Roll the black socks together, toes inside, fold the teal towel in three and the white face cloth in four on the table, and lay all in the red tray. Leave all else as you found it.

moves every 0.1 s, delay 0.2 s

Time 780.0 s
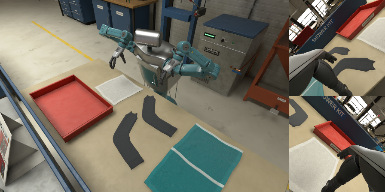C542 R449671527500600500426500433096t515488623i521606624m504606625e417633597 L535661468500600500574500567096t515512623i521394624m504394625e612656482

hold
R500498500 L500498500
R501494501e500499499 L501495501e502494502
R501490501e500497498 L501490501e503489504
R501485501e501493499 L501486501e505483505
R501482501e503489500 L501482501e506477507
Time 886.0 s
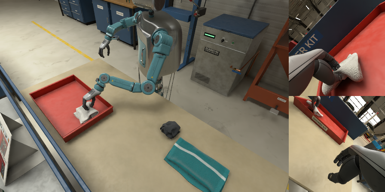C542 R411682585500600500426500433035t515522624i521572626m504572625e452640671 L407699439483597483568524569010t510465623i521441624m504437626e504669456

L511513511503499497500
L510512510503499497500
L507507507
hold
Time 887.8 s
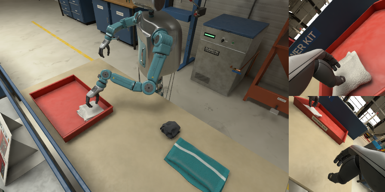C542 R411682585500600500426500433035t515522624i521572626m504572625e452640671 L413697446491599490569513571030t516475624i521430626m504431625e504669455

L549488475503483498500t499507500i500493500m500493500
L555491472502481498500t500502500i500499500m500499500
L557492471502480498500t500506500i500494500m500494500
L557492471502479499500t500502500i500499500m500499500
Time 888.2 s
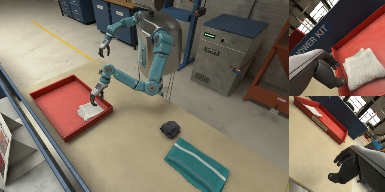C542 R411682585500600500426500433035t515522624i521572626m504572625e452640671 L427685437495600495556507583040t515481625i521426626m504425625e510667450

L558493471502479499500t500507500i500493500m500493500
L558493472502480498500t500501500i500499500m500499500e537494493
L558494474501480498500t500506500i500494500m500494500e536495496
L559496477500479498500t500502500i500499500m500499500e541489494
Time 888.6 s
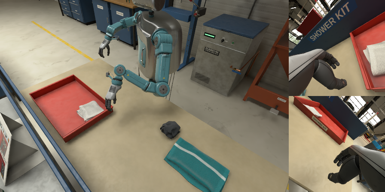C542 R411682585500600500426500433035t515522624i521572626m504572625e452640671 L449682427497600497532504595048t515485625i521422626m504422625e526667447

L561499482500479498500t500507500i500493500m500493500e551473486
L562500487499479498500t500502500i500498500m500498500e556462485
L562501492497479498500t500507500i500493500m500493500e554463493
L563503495497479498500t500511500i500490500m500490500e551469504
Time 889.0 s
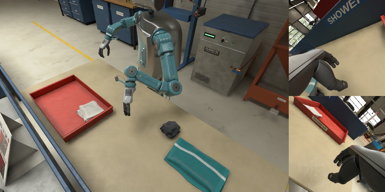C542 R411682585500600500426500433035t515522624i521572626m504572625e452640671 L477680416500600498499502600058t515490625i521417626m504416625e545661443

L563505497497478498500t500516500i500485500m500485500e547476512
L564505498496478498500t501516498i500485498m500484499e544483521
L565505498496479498500e541490529
L565505498496479498500m500494500e537496535
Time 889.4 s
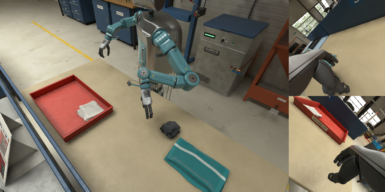C542 R411682585500600500426500433035t515522624i521572626m504572625e452640671 L504681413503600495468506595083t515502625i522404626m504405626e567647444

L565506498496478498500i500496499e532499538
L560505498496480498500t500501500
L538503500498488498500
L513501500
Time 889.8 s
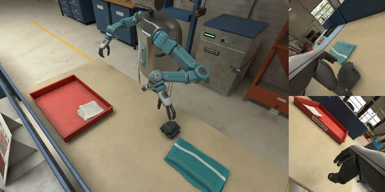C542 R411682585500600500426500433035t515522624i521572626m504572625e452640671 L532683412507599491441511580096t515512623i521398626m504394625e583645459

L500501500500499499500
hold
L500500500
L500502498
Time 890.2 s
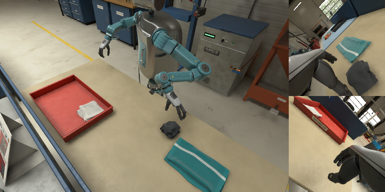C542 R411682585500600500426500433035t515522624i521572626m504572625e452640671 L542683412510599490432514572096t515512623i521395625m504394626e587645465

L496512492
L491522485
L490526482
L491526484500500501500e490505490
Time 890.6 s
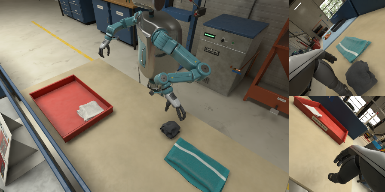C542 R411682585500600500426500433035t515522624i521572626m504572625e452640671 L542684411510599490432514572096t515512623i521395625m504394626e586646464

L494526489501500502500e494504495
L498525495502500503500e496505500
L500524498503500503500
L500524499503500503500
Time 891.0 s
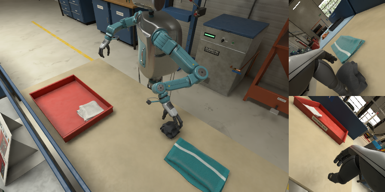C542 R411682585500600500426500433035t515522624i521572626m504572625e452640671 L538697404509599491432513572096t515512623i521395625m504394626e582648460

L500524500503500504500
L501522500503500504500
L501514500
L500505500
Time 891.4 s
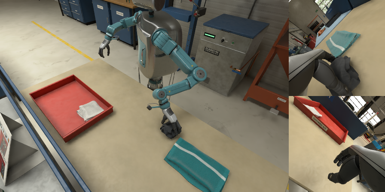C542 R411682585500600500426500433035t515522624i521572626m504572625e452640671 L537706404505600495432507573096t515512623i521395625m504394626e581652462

hold
Lt500497501i500503501m500503500
Lt500492502i500509501m500509500
Lt500489501i500512501m500512500
Lt500489501i500511500m500511500
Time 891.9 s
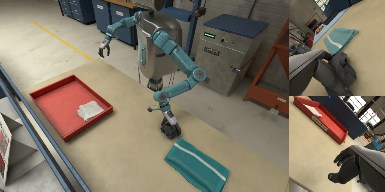C542 R411682585500600500426500433035t515522624i521572626m504572625e452640671 L538711404502600497431504573096t515512623i521396625m504394625e580653463

Lt500489500i500509500m500512500
Lt500490500i500510500m500512500
Lt500490500i500510500m500512500
Lt500489500i500510500m500512500
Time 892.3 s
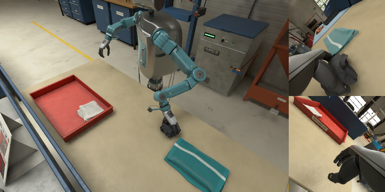C542 R411682585500600500426500433035t515522624i521572626m504572625e452640671 L538711404502600497432504573076t515499625i521410626m504408625e580653463

Lt500490500i500511500m500512500
Lt500490500i500512500m500512500
Lt500490500i500506500m500506500
Lt500490500i500506500m500505500
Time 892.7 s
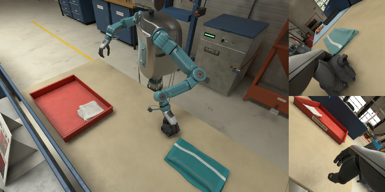C542 R411682585500600500426500433035t515522624i521572626m504572625e452640671 L538711404502600497432504573052t515489625i521422626m504423626e580653463

Lt500493500m500501500
Lt500494499i500509499m500505499
Lt501487497i499514497m500509498
Lt501482495i499516495m501511497
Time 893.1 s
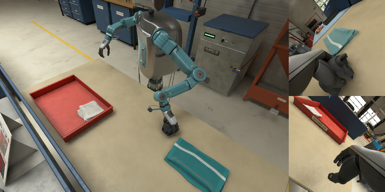C542 R411682585500600500426500433035t515522624i521572626m504572625e452640671 L538711404502600497432504573037t515481625i521429626m504430626e580653463

Lt501484496i499512496
Lt501488497i500509498m500506499
L499498500
L498486500498500498500t501490498i500508498m500504500e501494495
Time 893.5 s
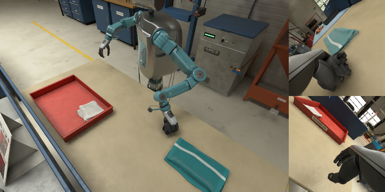C542 R411682585500600500426500433035t515522624i521572626m504572625e452640671 L538711404502600497431504573014t515470622i521442623m505440623e580653463

L497473500497500496500t501488497i499510497m500505499e502491492
L497468501496501496500t501487497i499510497m500505499e501491492
L497467501496500496500t502486497i499511497m500506499e500492492
L496467501495500496500t502486496e499492491
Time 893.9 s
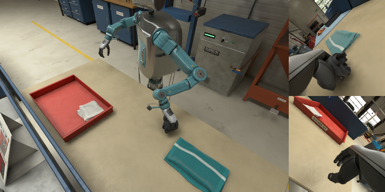C542 R411682585500600500426500433035t515522624i521572626m504572625e452640671 L537705404505600494432507573012t515469623i521443624m504442624e581651461

L496469501496500496500t502485496i500512496m501506498e498493491
L498481500498500497500t502484496i500513496m501507498
hold
L500500500t501485496
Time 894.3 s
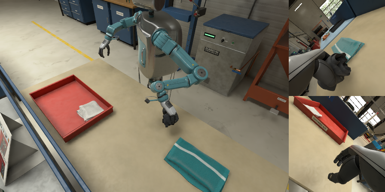C542 R411682585500600500426500433035t515522624i521572626m504572625e452640671 L536691404511599488433516572011t515469623i521443625m504444625e581647458

Lt501487496i498511496
Lt501490497i499509497m500505498
Lt500493499i499507498m499504499
Lt500494499i500506498m499503499
Lt500495499i499505499
hold
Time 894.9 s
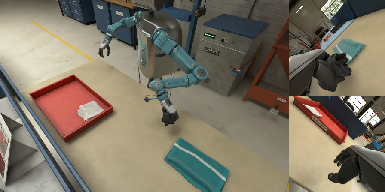C542 R411682585500600500426500433035t515522624i521572626m504572625e452640671 L536690404512599488433517572012t515471624i521444626m505445626e580647457

Lt500495499i500504499
Lm501502499
L492499500500502500500t500496499
L469495501501510500500
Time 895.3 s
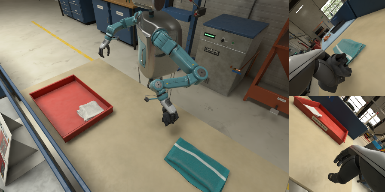C542 R411682585500600500426500433035t515522624i521572626m504572625e452640671 L536690404512599488433517572013t515473625i521444626m504445626e580647457

L447491502502517500500i499503499e476496471
L437489503502519501500e469492465
L437489503502519501500e466489465
L438489503502520501500e463486467
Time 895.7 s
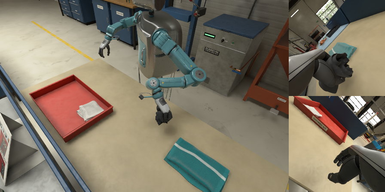C542 R411682585500600500426500433035t515522624i521572626m504572625e452640671 L523688404510599487443516581014t515474625i522444626m504445626e575647450

L437489503502520501500e462483469
L436489503503520502500e460478471
L439490503503519502500e460472474
L447492503502517502500e465472480
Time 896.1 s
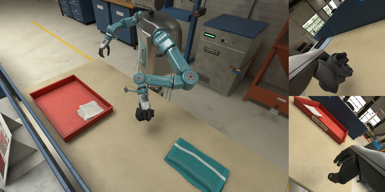C542 R411682585500600500426500433035t515522624i521572626m504572625e452640671 L496683406506599488468514594014t515474625i521444626m504445626e558640435

L456493502501514501500t500496500
L456495502501514501500
L447497503501517502500
L440498503501519502500
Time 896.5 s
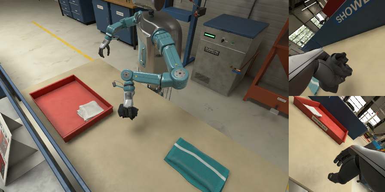C542 R411682585500600500426500433035t515522624i521572626m504572625e452640671 L475680406503599489490511599014t516473625i521444626m504445626e543632427

L437500504499519502500
L438503504498520502500
L439505504498520502500
L439506504498520502500
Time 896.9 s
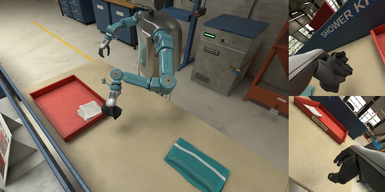C542 R411682585500600500426500433035t515522624i521572626m504572625e452640671 L452678408499600490514510598014t516474625i521444626m504445626e527644430

L438506504498519502500
L439506504497519502500
L439507504497520502500
L440507503498520502500t499496499
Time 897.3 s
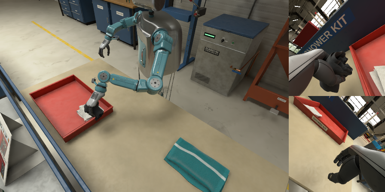C542 R411682585500600500426500433035t515522624i521572626m504572625e452640671 L426680409494599488542513590014t516473625i521444626m504445626e509649435

L443508503498518503500
L450512503498516503500
L465520502499511502500
L480527500499505501500
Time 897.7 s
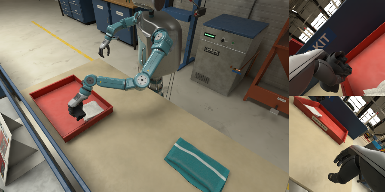C542 R411682585500600500426500433035t515522624i521572626m504572625e452640671 L396683411489599487567517572013t516473625i521444626m504445626e491648443

L490533499500502501500
L495535499
L497533499
L498529500
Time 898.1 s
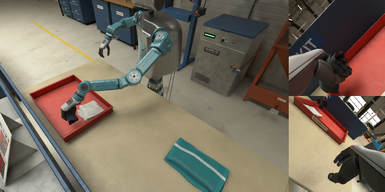C542 R411682585500600500426500433035t515522624i521572626m504572625e452640671 L385693411486598487575519564013t516473625i521444626m504445626e481647450

L499522500
L500515500
L500508500
hold
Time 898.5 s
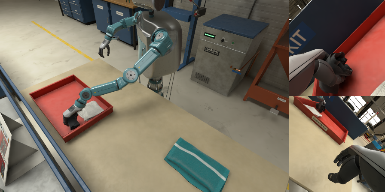C542 R411682585500600500426500433035t515522624i521572626m504572625e452640671 L384706411486598488575519564013t516473625i521444626m504445626e477647456

hold
hold
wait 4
L500496500i500502500m500501500
L500493500t499496500i500500499m500498500
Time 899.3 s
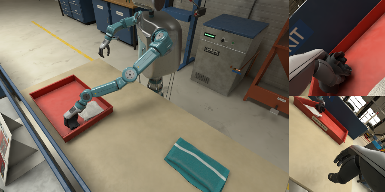C542 R411682585500600500426500433035t515522624i521572626m504572625e452640671 L384708411485598488574519564013t516473625i521444626m504445625e476647457

L500494500t499500500i500492500m500491500
L500498500t499506500i500483500m500484500
Lt499513499i500479499m500479499
Lt499520498i500475497m500480499
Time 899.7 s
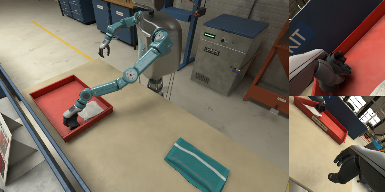C542 R411682585500600500426500433035t515522624i521572626m504572625e452640671 L384706411486598488574519564016t516473625i521442626m504442626e477648456

Lt500520499i500480499m500482500
Lt500516500i500484500m500483500
Li500492501m500489500
Li500497500
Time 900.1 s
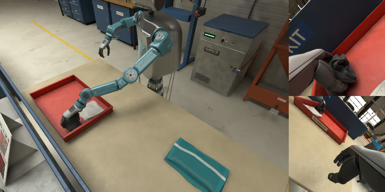C542 R411682585500600500426500433035t515522624i521572626m504572625e452640671 L384706411486598488575519564066t515494624i521412625m504415625e477648456

hold
L500498500t500501500i500499500m500498500
L501486500501500499500
L501473501502500498500t500502500i500498500m500498500
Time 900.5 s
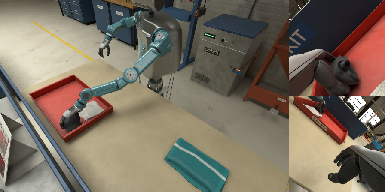C542 R411682585500600500426500433035t515522624i521572626m504572625e452640671 L384706411486598488575519564079t515500624i521407625m504407625e477648456

L501466501502500497500t500501500
L502466502502500497500
L505470505502500498500e507492486
L507475512502501498500t500497500i500504500m500503500e511496487
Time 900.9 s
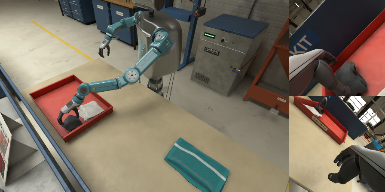C542 R411682585500600500426500433035t515522624i521572626m504572625e452640671 L385694412488599490575515564082t515502624i521405625m504405625e479646452

L513482521502502498500i500503500m500501500
L519488531502502498500t500492501i500506501m500503500
L523493537502503497500t500496500i500505500m500504500
L524495539502503498500t500496500i500505500m500505500
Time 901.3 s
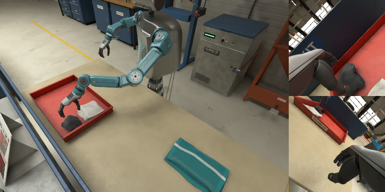C542 R411682585500600500426500433035t515522624i521572626m504572625e452640671 L388685417491599492576512564078t515500624i521407625m504406625e484645447

L524496540502503498500i500504499m500505500
L525496540502503498500t500495500i500505500m500507500
L525496540502503497500t500491500i500506500m500505500
L523497538502503498500t500497500i500506500m500505500
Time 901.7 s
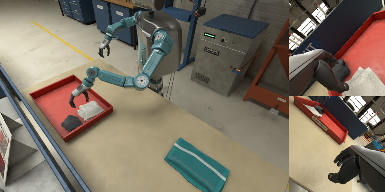C542 R411682585500600500426500433035t515522624i521572626m504572625e452640671 L398682433493600495579509561068t515495625i521413625m504411625e493650444

L514498524501502499500t500497500i500504500m500505500
Lt500502500i500501500m500501500
Lt500495500i500503500m500501500
Lt500499500i500501500m500502500
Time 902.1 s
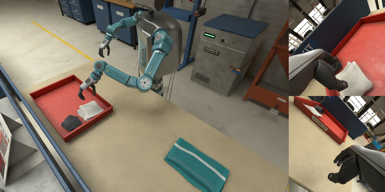C542 R411682585500600500426500433035t515522624i521572626m504572625e452640671 L408681448495600496582506557055t515489625i521420625m504419625e498654443

Lt500498500i500502500m500501500
Lt500491499i500506500m500505500
R501502494500503500500t500498500i500501500m500502500 L505502511500502499500t500497500i500501500m500501500
R502504485500507501500 L514505530500505499500t500500499i500498500
R504505478500510501500t500497500i500503500m500503500 L520507544500508500500t500504500
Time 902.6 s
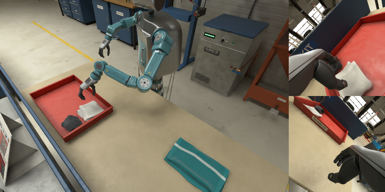C542 R411682585500600500426500433035t515522624i521572626m504572625e452640671 L408681448495600497582506557049t515486625i521423625m504420625e498653443

R505506475499512501500i500502500 L522507548500508500500e508509503
R504506474499512501500t500497500i500503500m500503500 L522507548501508500500
R504506475500511501500 L522507547501509499500
R504506475500511501500t500497500i500503500m500503500 L522506548500509499500
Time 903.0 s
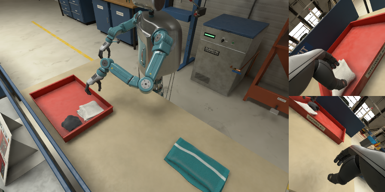C542 R413684577499600499417499444040t515519624i521575626m504575625e448650661 L415683465495600497587506549049t515485624i521421625m504421625e501657444

R504506475499512502500 L522507548500508499500
R504506475499512502500t500497500i500503500m500502500 L522507548501508499500
R504506476500511501500 L522507548501509500500
R503504481500509501500i500501500m500501500 L517506537500507500500
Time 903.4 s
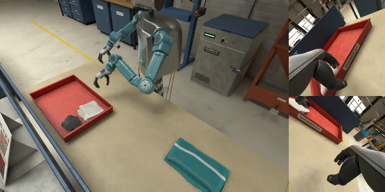C542 R414687566497600499409497459046t515517624i521578626m504578625e445660646 L425686485496600498592505538050t515486624i521421625m504421625e502662449

R501502491 L508503517
R500500498 L502500504
R500500500
hold
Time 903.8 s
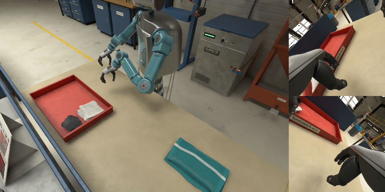C542 R416688558496600499404496471050t515515624i521579626m504579625e445666635 L432688500495600498595505529050t515486624i521421625m504421625e501667455

hold
hold
R501500501
hold
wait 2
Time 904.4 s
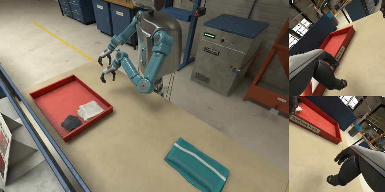C542 R416688558496600499405496471050t515515624i521579626m504579625e445666635 L432688500496600499595505529050t515486624i521421625m504421625e501667455

B499501501
B499505503
B498512506
B496519509
B494525512
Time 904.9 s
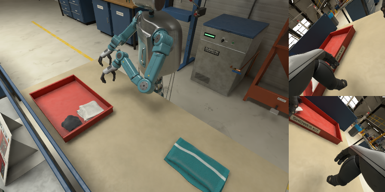C542 R416688557496600499405496470050t515515624i521579626m504579625e445666634 L432688499496600498595505530050t515486624i521421625m504421625e502667454

B493531514
B492536517
L500501499 B491541520
B489546522
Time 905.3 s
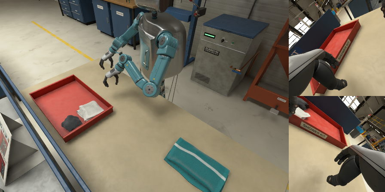C542 R422688544496600499406496467050t515515624i521579626m504579625e448666622 L440688486496600498594505533050t515486624i521421625m504421625e511667444

B488551524
B487555526
B486558528
B485561530
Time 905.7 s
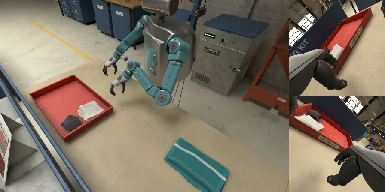C542 R434688519496600498408496460050t515515624i521579626m504579625e455666598 L456688463496600498592505540050t515486624i521421625m504421625e530667425

B485563531
B485565531
B484567532
B483568533
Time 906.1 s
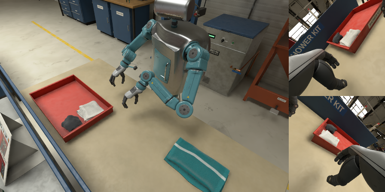C542 R453688486496600498412496452050t515515624i521579626m504579625e466666568 L480688433496600498588505548050t515486624i521421625m504421625e557667402

B483569533
B484568533
B484567532
B484565531
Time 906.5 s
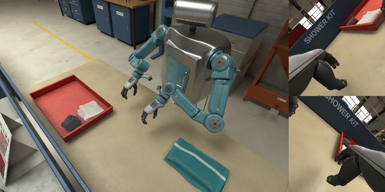C542 R478688453496600498418496443050t515515624i521579626m504579625e482666535 L510688402496600497582505557050t515486624i521421625m504421625e590667379

B485563531
B486561530
B486558528
B487555526
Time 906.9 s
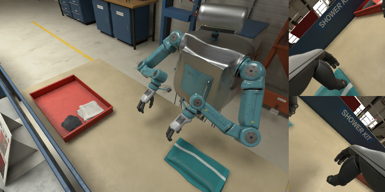C542 R505688423496600497424496435050t515515624i521579626m504579625e501666505 L542688375497600497576505565050t515486624i521421625m504421625e623667361

B488551524
B489546522
B491541520
B492535517
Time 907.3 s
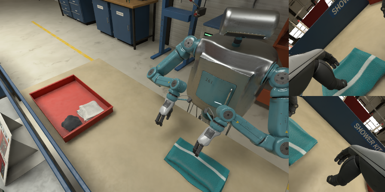C542 R527688402497600497429496430050t515515624i521579626m504579625e519666481 L568688358497600497571505570050t515486624i521421625m504421625e653667348

B493530514
B495525512
B496519509
B497512506
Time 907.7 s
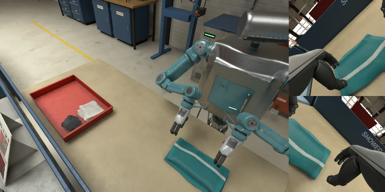C542 R547688385497600497433496426050t515515624i521579626m504579625e532666467 L591688344497600497567505574050t515486624i521421625m504421625e673667341

B499505503
hold
hold
hold
